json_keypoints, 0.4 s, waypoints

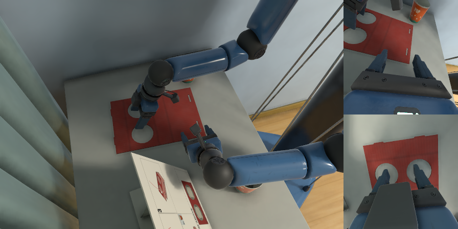R 586 -170 36, 41 -2 -91, -4 -100 1, 68. L 424 -29 67, -9 -82 -57, -99 4 10, 70. Base. Camera 618 333 818, -16 -51 -84, -95 31 -1
{"right": {"points": [536.6, -166.8, 145.3, 588.2, -125.9, 35.8, 584.5, -213.5, 36.4]}, "left": {"points": [434.8, 69.1, 135.4, 379.5, -27.1, 71.2, 469.0, -30.5, 62.4]}, "base": [0.0, 0.0, 0.000]}

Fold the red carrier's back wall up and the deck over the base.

{"right": {"points": [567.9, -169.0, 160.6, 584.3, -107.7, 46.1, 631.7, -200.9, 50.8]}, "left": {"points": [434.8, 69.0, 135.6, 379.5, -27.1, 71.4, 469.0, -30.5, 62.5]}, "base": [0.0, 0.1, 0.000]}
